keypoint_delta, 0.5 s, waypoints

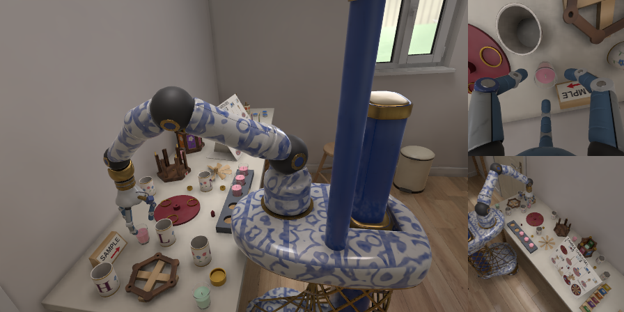R -379 579 681, 1 100 -2, -83 0 -56, 69, tips 0 -42 147, 37 21 147, -37 21 147. Base. Camera 1491, -4 46 89, 100 8 0

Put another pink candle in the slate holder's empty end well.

R498509501496500497505500504t500504499i495498500m504498499 B500500500
